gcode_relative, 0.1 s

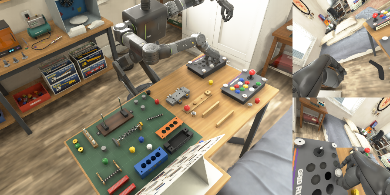R 532 128 865, 0 0 -100, 70 71 0, 19, tips 15 23 124, 15 70 125, 7 44 69, -10 41 60, -21 39 54. L 369 463 993, 0 -1 -100, -95 -30 0, 0, tips 12 -44 121, 24 -47 125, 7 -54 126, -10 -42 61, -22 -40 55. Base. Camera 1192 -866 1735, -59 40 -70, 63 77 -10

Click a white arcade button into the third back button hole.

T1 G91 G1 X0.3 Y-0.2 Z2.4 A-0.5 B0.3 C0.0 S19.7
T1 M100 (little) 0.6 -1.0 0.4
T2 G91 G1 X0.0 Y0.0 Z0.0 A0.0 B0.0 C0.0 S0.4
